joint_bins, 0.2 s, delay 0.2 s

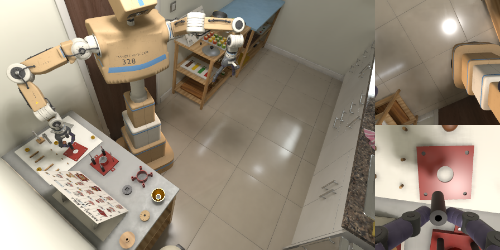R joints 20 84 -63 100 -47 -13 -22, 197 -530 146, 0 0 -100, -51 86 -1, 13, tips 0 -14 146, 0 15 146. L joints 125 -13 104 91 84 34 -76, 385 414 503, 0 0 -100, 0 -100 0, 126, tips 0 75 146, 0 -74 147. Torso joints 743. Base. Camera 1088 -349 1305, -48 38 -79, 50 86 10

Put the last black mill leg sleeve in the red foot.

150 105 135 130 89 119 146 0 128 128 128 128 128 128 128 128 128 128 128 128 128 255 128 128 128 128 128 128 128 128 128 128
